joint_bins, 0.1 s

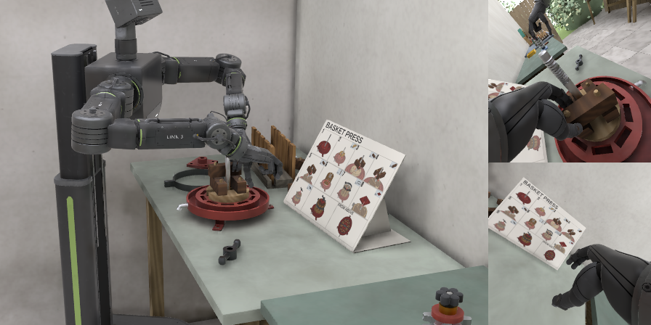R joints 84 90 -89 117 90 -34 3, 491 -330 229, 20 19 -96, 89 38 26, 59, tips 12 4 105, 20 75 105, 6 75 106, -9 34 55, -18 33 50. L joints 85 48 -103 129 70 -42 24, 369 34 141, -13 -7 -99, -43 90 -1, 29, tips 13 -19 104, 19 -60 105, 5 -60 105, -9 -36 47, -18 -35 43. Torso joints 698. Base. Camera 625 -2110 847, -10 95 -31, 99 11 1

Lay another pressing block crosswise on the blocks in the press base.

128 128 128 128 128 128 128 186 128 128 128 128 128 128 128 128 128 128 128 128 128 128 128 128 128 128 128 128 128 128 104 128 129 128 128 128 128 128 128 128 128 128 129 128 128 129 128 128 128 128
